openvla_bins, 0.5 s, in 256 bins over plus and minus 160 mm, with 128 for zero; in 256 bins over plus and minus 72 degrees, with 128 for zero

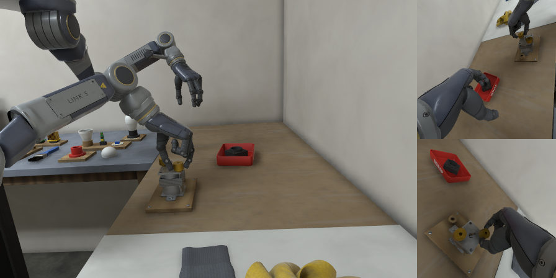R -75 63 665, 6 97 25, 97 -11 20, 13, tips 15 28 124, 16 67 125, 7 45 62, -10 42 56, -22 42 51. L -73 -131 958, 7 96 26, -69 -15 71, 74, tips 15 -2 124, 24 -92 126, 6 -91 126, -10 -40 66, -21 -39 59. Base. Camera 326, -6 -96 -26

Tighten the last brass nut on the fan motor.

128 129 128 122 33 103 26 127 128 127 128 127 127 128 128 128 128 128 128 128 128 128 128 128 128 128 128 128 197 128 128 128 128 128 128 128 128 128 128 128 128 128 128 128 128 128 128
